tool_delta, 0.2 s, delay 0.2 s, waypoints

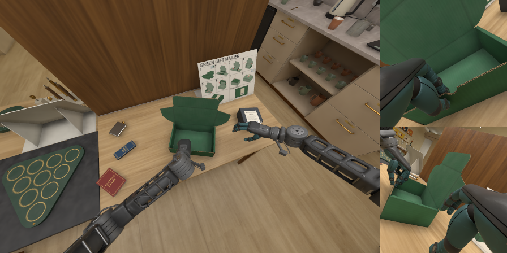R 267 601 298, -45 88 17, -75 -48 46, 70, tips 15 4 124, 24 89 126, 6 89 125, -10 40 66. L -17 663 233, 0 99 12, 1 12 -99, 0, tips 14 -37 124, 24 -48 125, 5 -50 125, -10 -43 55. Base. Head 0 60. Camera 1505, 0 87 50, 100 0 0

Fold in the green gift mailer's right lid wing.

R443530543493506508499t500500500i500500500m500499500r500501500 L499504509499499500501t505469485i495515493m500514492r500501501 B500500500 E500500
